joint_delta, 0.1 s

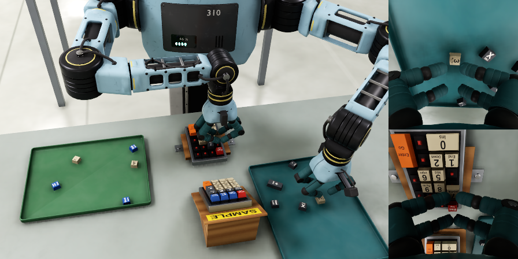R joints 88 9 -92 112 82 -88 3, 325 55 42, 8 2 -100, -18 98 0, 6, tips 19 -11 109, 19 11 109, -19 9 108, -19 -7 107. L joints 88 61 -95 99 -88 87 -37, 469 292 24, -8 -2 -100, 26 -97 0, 14, tips 19 15 109, 19 -15 109, -19 -15 109, -19 15 109. Torso joints 656. Base. Camera 1044 -3 781, -72 -1 -70, -1 100 0

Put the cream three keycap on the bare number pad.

R498502491501495508500494t500502499i500496498m500499500r500500499 L494503497505493489497499t500501500i500500500m500500500r500500500 B500500500
